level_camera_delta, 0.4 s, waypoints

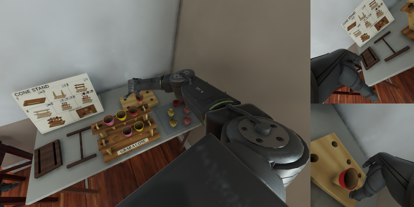R -115 620 577, 28 95 12, -42 1 91, 45, tips 12 0 104, 12 79 105, 5 36 63, -8 34 55, -18 33 50. L -470 512 -7, 0 100 0, 57 0 -82, 81, tips 13 10 103, 18 -89 104, 3 -89 105, -11 -90 102, -24 -88 86. Base. Head -34 52. Camera 774, 0 78 62, 100 0 0

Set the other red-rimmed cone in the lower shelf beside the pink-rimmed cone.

R500535500500500500493t500506500i500496500m500500500r500500500l500500499 L500500500500500500500 B500500500 E501500
